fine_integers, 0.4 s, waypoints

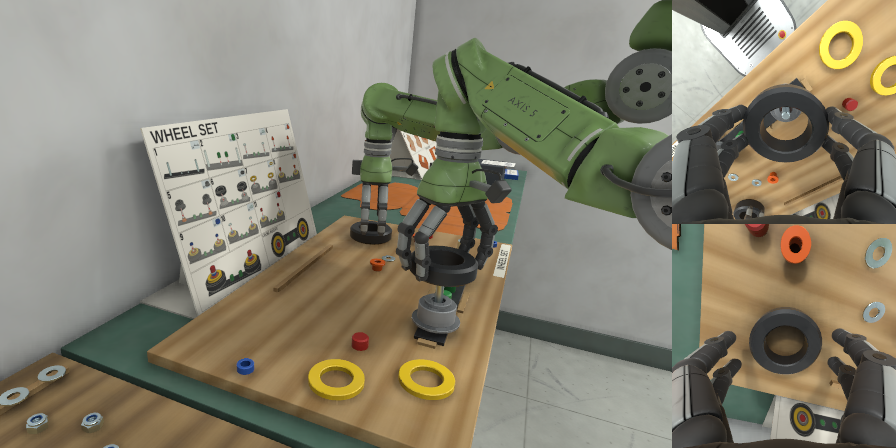R 541 -330 61, 0 0 -100, -33 95 0, 107, tips 19 -61 146, 18 62 147, -18 62 147, -18 -62 147. L 328 -10 129, 0 0 -100, 65 76 0, 85, tips 19 53 147, 18 -48 147, -18 -47 147, -18 52 147. Base. Camera 246 611 387, 36 -87 -33, -92 -39 4
54092,-32985,6128,-5174,30974,16,10736,1879,-6143,14644,1842,6193,14663,-1842,6182,14656,-1842,-6169,14671,32768,-991,12875,-10889,-29410,-30,8489,1882,5282,14715,1842,-4806,14683,-1842,-4746,14669,-1842,5161,14652,0,0,0

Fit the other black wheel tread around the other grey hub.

54060,-32961,6177,-5164,30938,-19,10772,1874,-6156,14641,1842,6230,14655,-1842,6219,14649,-1842,-6148,14658,32751,-945,11217,-10888,-29415,-29,6985,1845,4502,14761,1942,-3167,14590,-1742,-3216,14577,-1742,3118,14555,-4,-19,-2
